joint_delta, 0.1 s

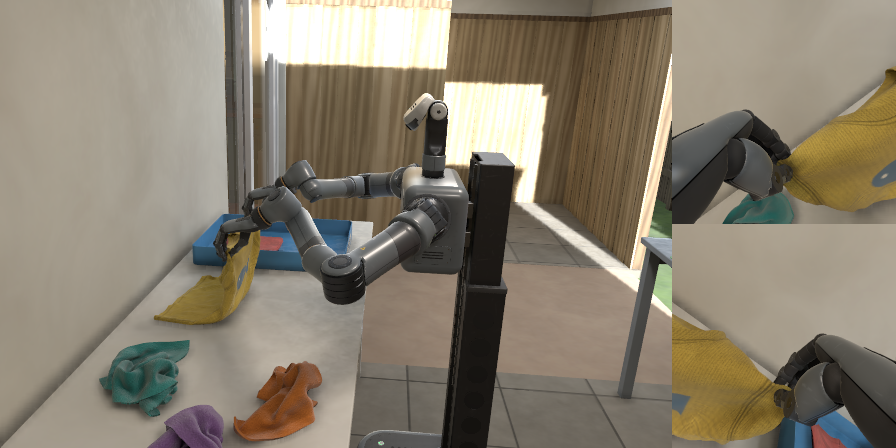R joints 42 65 -41 127 30 -76 67, 603 -171 1034, 27 0 -96, 96 -1 27, 0, tips 18 45 120, 25 61 125, 6 60 125, -13 54 121. L joints 48 62 -48 126 29 -78 71, 601 137 1028, 26 0 -96, -96 0 -26, 0, tips 17 -47 120, 25 -60 125, 6 -59 125, -13 -52 121. Torso joints 625. Base. Camera 187 1628 1605, 8 -95 -30, -100 -9 3

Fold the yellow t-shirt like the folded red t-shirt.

R471517496532495501509500t503523488i498480492m500489495r500500500 L474512496530493497506500t505477488i498522491m500511495r500499500 B500500500
